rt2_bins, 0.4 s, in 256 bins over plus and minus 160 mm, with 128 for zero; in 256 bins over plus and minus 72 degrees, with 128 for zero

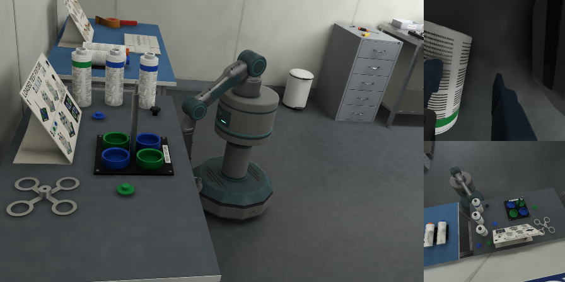R 357 43 86, -9 4 -100, -88 46 9, 88. Base. Camera 1336 1724 1584, -48 -74 -48, -87 48 15

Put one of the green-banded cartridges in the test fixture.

0 128 128 126 126 124 127 6 128 128 128
